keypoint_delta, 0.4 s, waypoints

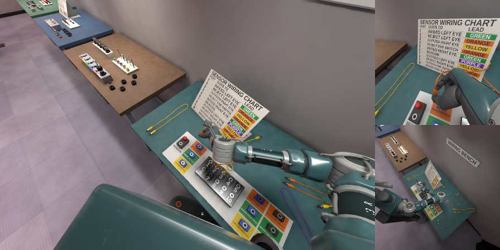R 72 566 322, -57 75 34, 65 17 74, 1, tips 14 36 124, 16 59 126, 7 45 62, -10 43 56, -22 42 51. Base. Head 19 56. Camera 730, 0 83 55, 100 0 0

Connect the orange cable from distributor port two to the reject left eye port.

R497551454557508556558502542t504526489i505473488m500500500r500500500l500500500 B500500500
